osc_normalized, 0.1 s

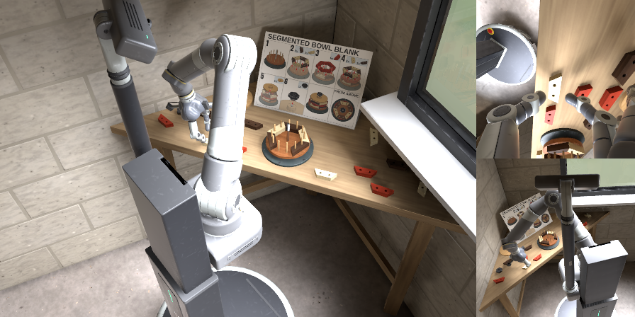R 275 411 63, 16 -17 -97, 80 60 3, 36, tips 0 -30 176, 30 124 157, 0 29 178, -30 124 157. Base. Camera -348 -732 1355, 37 55 -75, 79 -61 -6

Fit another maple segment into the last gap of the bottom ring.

[-0.003, 0.007, -0.010, 0.001, -0.002, -0.009, 0.54, 0.000, 0.000, 0.000, 0.000, 0.000, 0.000, 0.000, 0.000, 0.000, 0.000, 0.000, 0.000, 0.000, 0.000, 0.000]
